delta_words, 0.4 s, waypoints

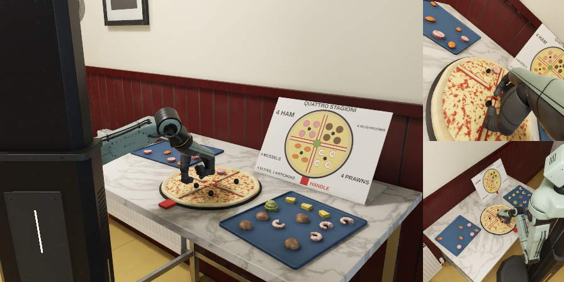R -56 495 1152, 0 100 0, 71 0 70, 15, tips 23 32 129, 23 81 131, 8 52 89, -13 48 79. Base. Camera 1390, 0 29 96, 100 1 0

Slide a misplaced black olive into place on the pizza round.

R left 1 down 16 close 1t500500500i500500500m500500499r500500499 B500500500
